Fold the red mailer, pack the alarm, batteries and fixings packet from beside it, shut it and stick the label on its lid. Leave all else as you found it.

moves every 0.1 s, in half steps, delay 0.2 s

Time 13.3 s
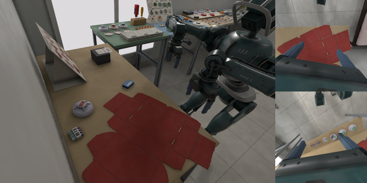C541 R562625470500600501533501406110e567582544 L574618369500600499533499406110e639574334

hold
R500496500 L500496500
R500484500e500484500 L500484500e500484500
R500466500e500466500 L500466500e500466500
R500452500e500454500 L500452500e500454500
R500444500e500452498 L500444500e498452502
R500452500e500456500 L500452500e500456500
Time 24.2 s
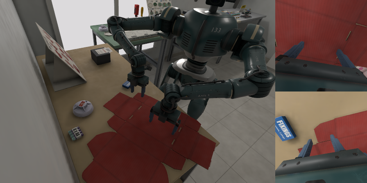C541 R509649413505600497583494445061e471575479 L541651358500600500584500445110e613576357

R503530493 L498526500
R509518494 L500526500
R514508489 L500530500
R520506487 L500532500
R522506484
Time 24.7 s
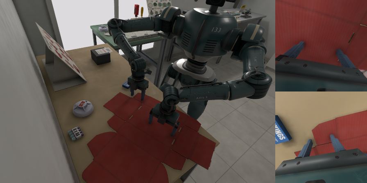C541 R510654412504600497583495445061e472578475 L541655358500600499584499445110e612579358

R514500487
R511494490
R509486492
R509478490
R509472490
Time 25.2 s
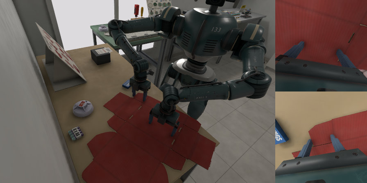C541 R512654411503600498583496444062e473578473 L541655358500600499583499445110e612579358

R512468488e499480496
R516462485 L500532502
R523458480
R532458474498500498500
R541460467497500496500
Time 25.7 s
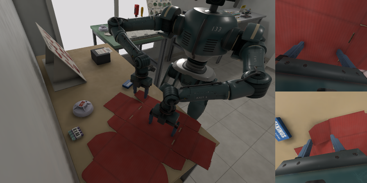C541 R514646410504600498583496444062e473574472 L541655358500600499583499445110e612578358

R554466459494498491500
R561478453489498484500
R565498453484498476500
R561518455481500471500e503530495
R552542461480500467500e501538506
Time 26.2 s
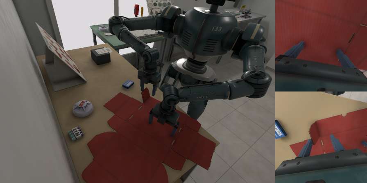C541 R526635402509599493583489445061e475572463 L541655358500600499583499445110e611578358

R540560471481500469500e499552518
R527564479481500471500e498556527
R519548483484500476500e498546527
R509532490e500526514
R499510496e499504506
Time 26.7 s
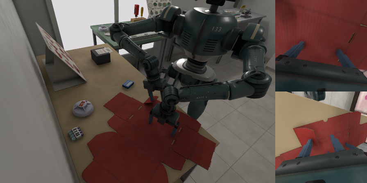C541 R538645394533592478576460449060e476584466 L541655358500600499583499445110e612578358

R481486509506500509500
R462470525516500522500
R445468538521500529500
R444474542521500529500
R462484529513500518500
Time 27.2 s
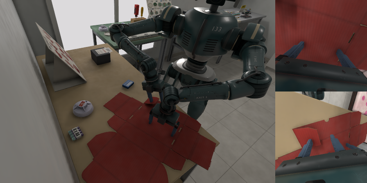C541 R534644397527595482579468447061e475579467 L541655358500600499583499445110e611578358

R483494509505500507500
R496502499
hold
hold
hold
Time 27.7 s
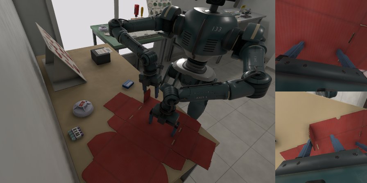C541 R528640402516598489581480445061e474576468 L541655358500600499583499445110e611578358

R497504496
R497506494
hold
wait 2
R482500479502500502500
R463496460505500505500
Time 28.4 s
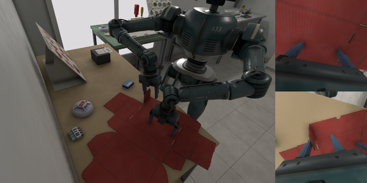C541 R527641402516598489582480445061e474576468 L541655358500600499583499445110e611578358

R436496456505502507500
R415502466505502507500e500488498
R399508489505500507500e493488517
R394514508505500505500e488490535
R392516518505500505500e487500543
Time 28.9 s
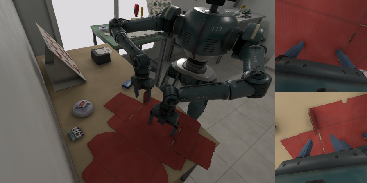C541 R511640394510599493582487444061e474574466 L541655358500600499583499445110e611578358

R390516518505500505500e490504538
R394524520505500507500e493500530
R400532521
R422544517503500504500
R445556513
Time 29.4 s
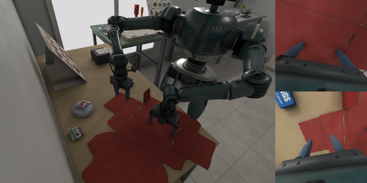C541 R483645400505600496583493444061e472574475 L541655358500600499583499445110e612578358

R474552504
R496540499
R509522490
R514512487
R522512484
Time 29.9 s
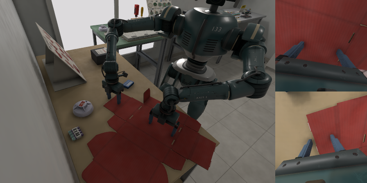C541 R476654402503600497583495444061e472578475 L541655358500600499583499445110e611578358

R523510482
R520506485
R514500489
R514492489
R514484489
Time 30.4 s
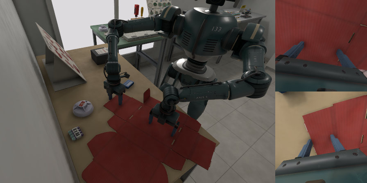C541 R478654400503600497582496444062e473578473 L541655358500600499583499445110e612578358

R516476487
R518472487
R522468484
R527464479
R534460474
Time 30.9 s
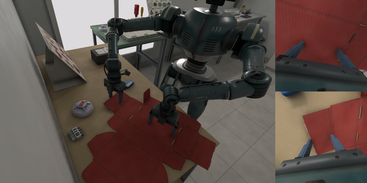C541 R479648400503600498582497444062e472576474 L541655358500600499583499445110e612578358

R541460469e504480477
R551466463
R558474458
R565488453
R563496453
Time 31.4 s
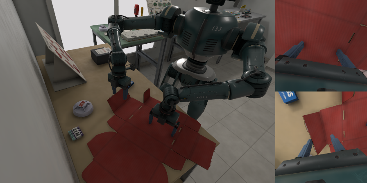C541 R488636394502600498582497443062e474571468 L541655358500600499583499445110e611578358

R543486466 L500532502
R516472477
R480486465
R453518447e516504465
R441544437
